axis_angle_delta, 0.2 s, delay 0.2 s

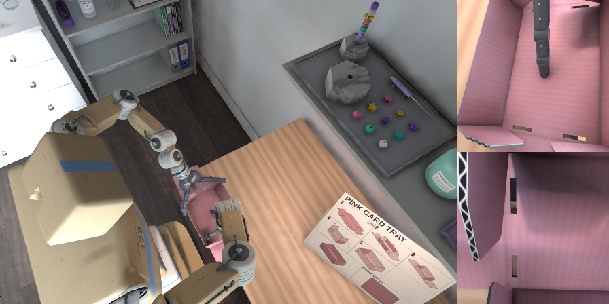R 358 -80 756, 0 1 -100, -3 100 1, 126, tips 0 -102 126, 0 102 128. L 352 62 825, 28 -62 -73, -96 -19 -21, 126, tips 0 101 126, 0 -103 129. Base. Camera 191 -345 2058, 25 40 -88, 88 -48 3

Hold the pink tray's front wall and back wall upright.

right position: 0.3 -0.3 -0.7; rotation: -0.91 -0.03 -0.41 1.9; thumb: 0.0 0.2 0.2; index: 0.0 -0.6 0.4
left position: 1.0 -4.3 -1.8; rotation: -0.11 0.76 -0.64 16.4; thumb: 0.0 0.0 -0.1; index: 0.0 0.0 0.0
base: 0.0 0.0 0.0
